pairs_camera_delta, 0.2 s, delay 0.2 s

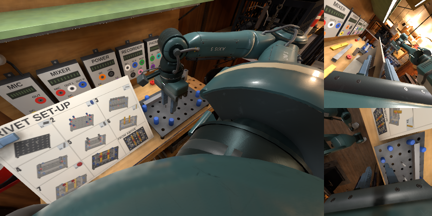R 25 -10 458, 0 67 75, -58 -61 54, 38. L -403 75 345, 77 -48 43, 56 17 -81, 35. Base. Head -49 48. Camera 552, 0 -67 -74

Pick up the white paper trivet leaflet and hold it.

R: position x=+0 y=+0 z=+0 grip=+1 | L: position x=+3 y=-2 z=+2 | base forward=+0 left=+0 turn_left=+0.0
